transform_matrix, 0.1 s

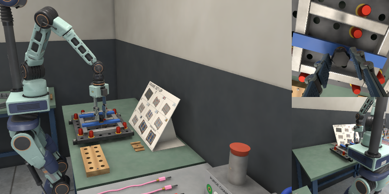R 372 -220 918, 0 -1 -100, 85 52 0, 42. Base. Camera 144 -1626 1454, 32 90 -29, 94 -34 -1
matrix: -0.521 0.853 0.001 0.372 0.853 0.521 -0.005 -0.220 -0.005 -0.001 -1.000 0.918; gripper: 0.042
base: 0.000 0.000 0.000

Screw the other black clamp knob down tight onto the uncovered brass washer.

matrix: -0.521 0.854 0.001 0.373 0.854 0.521 -0.005 -0.220 -0.005 -0.001 -1.000 0.918; gripper: 0.006
